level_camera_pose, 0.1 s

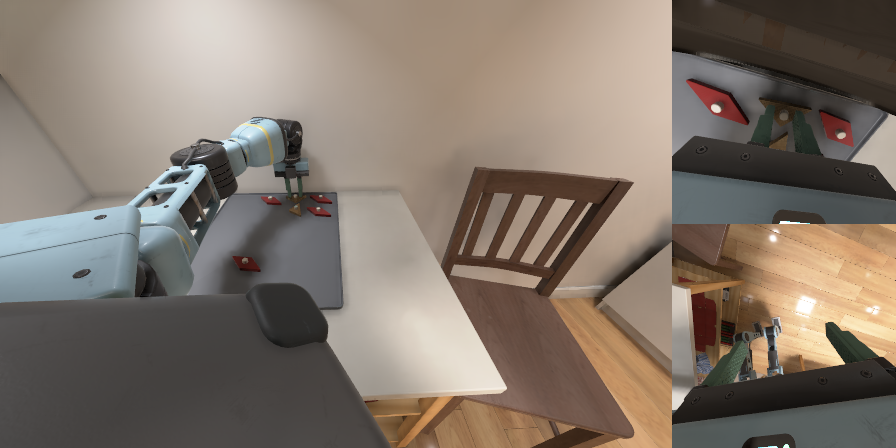R 349 152 -191, 0 100 0, 54 0 -84, 110. L -146 396 704, 0 100 -1, 100 0 7, 27. Base. Head 57 37. Camera 427, 0 60 80, 100 0 0
R587538202500600500554500416110 L464599426500600499600500507027 B500500500 E500500

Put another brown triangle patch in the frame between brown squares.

L464599426500600499600500507000
